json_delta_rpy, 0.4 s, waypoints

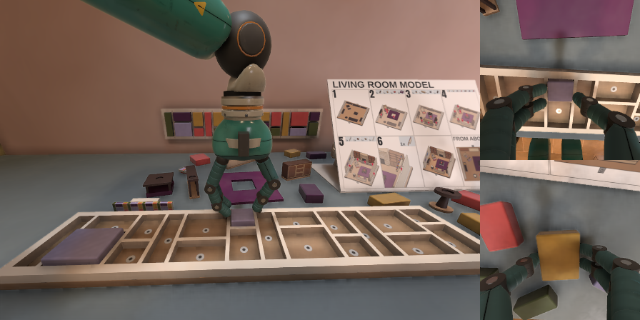R 405 -670 26, -1 -1 -100, 4 -100 1, 52, tips 0 -36 145, 12 33 147, -12 33 147. L 448 -55 58, 0 0 -100, -11 -99 0, 36, tips 0 27 146, 12 -26 147, -12 -27 146. Base. Camera 197 -14 230, 93 -14 -33, -15 -99 0

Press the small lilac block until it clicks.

{"right": {"grip": 0.30, "thumb": {"thumb_x": 0.0, "thumb_y": 15.5, "thumb_z": -3.6}, "index": {"index_x": 0.0, "index_y": -12.8, "index_z": -2.1}, "middle": {"middle_x": 0.0, "middle_y": -12.8, "middle_z": -2.1}}, "left": {"position": {"x": 0.0, "y": 0.0, "z": -3.5}, "grip": 0.16, "thumb": {"thumb_x": 0.0, "thumb_y": -8.3, "thumb_z": -0.4}, "index": {"index_x": 0.0, "index_y": 8.0, "index_z": 0.0}, "middle": {"middle_x": 0.0, "middle_y": 8.3, "middle_z": 0.1}}, "base": {"forward": 0.0, "left": -0.1, "turn_left": 0.0}}
